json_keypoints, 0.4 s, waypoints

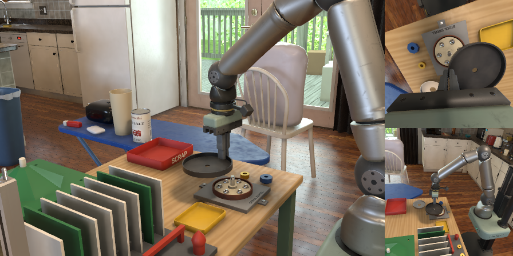R 461 -80 112, -1 -1 -100, 18 98 -1, 3. Base. Camera -58 817 533, 54 -78 -32, -83 -56 -2
{"arm": {"points": [461.9, -79.5, 231.8, 459.1, -91.7, 111.9, 463.3, -69.0, 111.7]}, "base": [0.0, 0.0, 0.000]}

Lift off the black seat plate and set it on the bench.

{"arm": {"points": [528.0, -4.2, 222.1, 526.0, -13.6, 102.0, 529.6, 6.0, 102.1]}, "base": [0.0, -0.1, 0.000]}
